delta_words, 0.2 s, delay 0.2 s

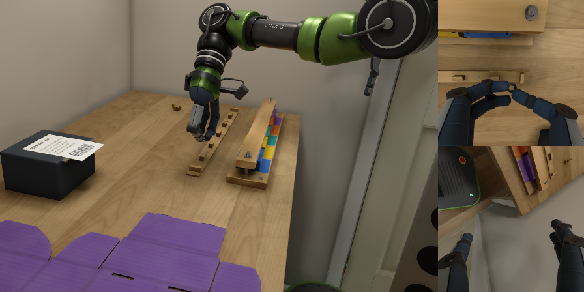R 382 212 1090, -33 91 24, -74 -41 54, 126, tips 0 -75 146, 12 74 147, -12 74 147. L -10 309 751, -1 100 -3, -30 -4 -95, 1, tips 0 10 129, 12 -11 131, -12 -7 129. Base. Camera 373, 4 39 92, 100 -9 0

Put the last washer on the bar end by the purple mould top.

R right 0i500500500m500500500 L right 55 up 26 away 107 cw 16 close 1t500499499i500503498m500500500 B500500500
